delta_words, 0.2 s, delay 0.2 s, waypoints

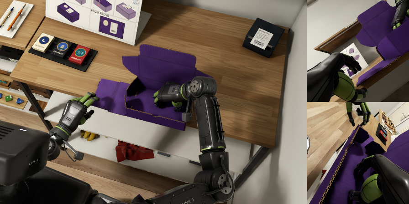R 61 1050 576, 3 100 9, -94 -1 35, 45, tips 15 17 124, 24 76 125, 6 77 125, -10 40 66, -21 40 59. L -212 1051 579, 42 58 70, -30 82 -49, 45, tips 15 -17 124, 24 -77 125, 7 -77 125, -10 -40 66, -21 -39 60. Base. Camera 1068, 1 87 49, 100 -1 0

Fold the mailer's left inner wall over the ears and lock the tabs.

R right 2 down 12 near 2 tipnear 1 tipright 1 open 2t501501500i500507502m500500500r500500500l500500499 L right 25 up 70 near 10 tipnear 12 cw 4 tipleft 4 close 6t500497500i500503500m500503500l500500500 B500500500
